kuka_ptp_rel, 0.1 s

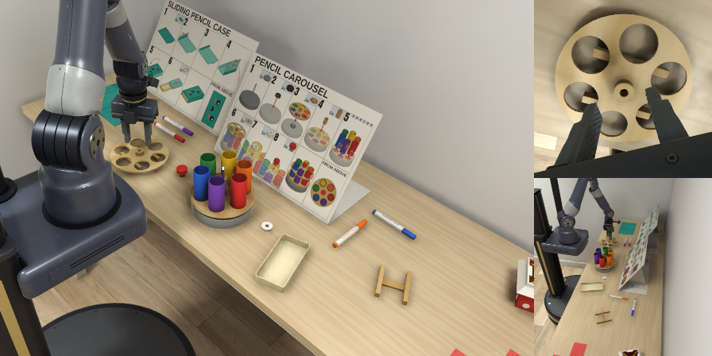R joints -35 37 114 0 29 0, 330 186 67, -1 -1 -100, 57 -82 0, 47. Torso joints 538. Base. Camera -305 -831 907, 59 50 -63, 69 -72 7

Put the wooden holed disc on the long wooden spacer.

PTP_REL {A1 0.05, A2 1.47, A3 0.28, A4 0.14, A5 -2.20, A6 -0.19}
